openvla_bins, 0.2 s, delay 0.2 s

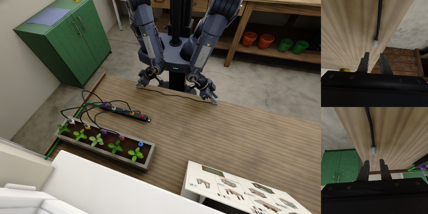R -140 -154 971, -59 26 76, -29 81 -51, 24. L 315 -47 868, 69 54 49, 27 -82 51, 24. Base. Camera 776, -6 -54 -84

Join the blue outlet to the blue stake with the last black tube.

129 137 140 128 129 129 55 128 136 140 128 129 130 57 128 128 128
